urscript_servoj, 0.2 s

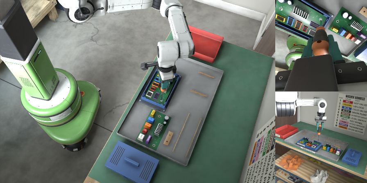R joints -39 81 88 109 -81 -95 -97, 727 -116 203, 1 1 -100, 45 -89 0, 31. Torso joints 518. Base. Camera 770 -750 1187, -13 49 -86, 97 24 -1
servoj([-0.6773, 1.4074, 1.5431, 1.9096, -1.4114, -1.6537, -1.6894])
rq_move(170)
set_torso([0.518])
set_base([0.000, 0.000, 0.0000])

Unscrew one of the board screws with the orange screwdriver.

servoj([-0.6875, 1.4313, 1.5635, 1.9160, -1.4282, -1.6205, -1.1850])
rq_move(255)
set_base([0.000, 0.000, -0.0001])
